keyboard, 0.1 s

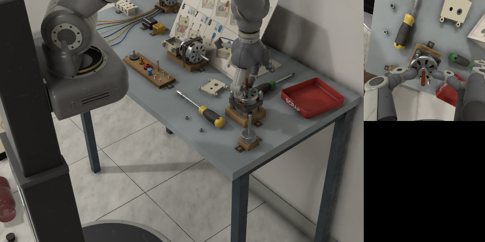R 157 947 1326, 0 100 0, 50 0 87, 32, tips 0 -29 157, 30 118 163, 0 26 161, -30 123 159. Camera 1046, -2 62 78, 100 4 0

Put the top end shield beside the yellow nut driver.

> x10 thumb 0 3 0 index 0 2 -1 middle 0 -3 0
